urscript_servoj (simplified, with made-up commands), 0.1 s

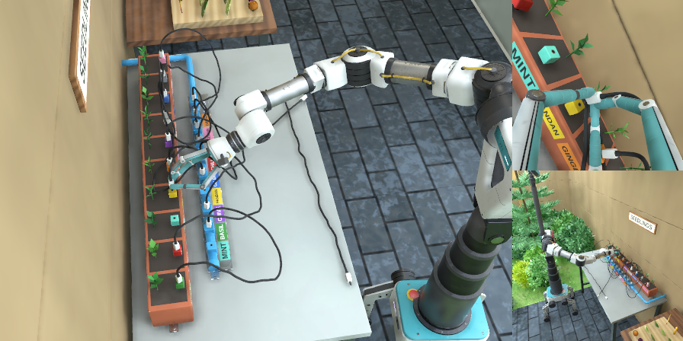R joints 71 37 -75 66 -121 20 -102, 886 -122 969, 85 34 -40, 50 -74 44, 13, tips 0 -11 197, -11 7 192, -14 3 198. Torso joints 361. Base. Camera 653 889 2294, -1 -62 -78, -100 1 0
servoj([1.2447, 0.6469, -1.3090, 1.1513, -2.1184, 0.3425, -1.7773])
rq_move(237)
set_thumb([0.000, -0.011, 0.197])
set_index([-0.011, 0.007, 0.192])
set_middle([-0.014, 0.003, 0.198])
set_torso([0.361])
set_base([0.000, 0.000, 0.0000])

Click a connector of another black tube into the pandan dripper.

servoj([1.2665, 0.6568, -1.3055, 1.1704, -2.1084, 0.3714, -1.7761])
rq_move(136)
set_thumb([0.000, 0.036, 0.171])
set_index([-0.045, -0.026, 0.158])
set_middle([0.046, -0.027, 0.155])
set_base([0.000, 0.000, -0.0001])
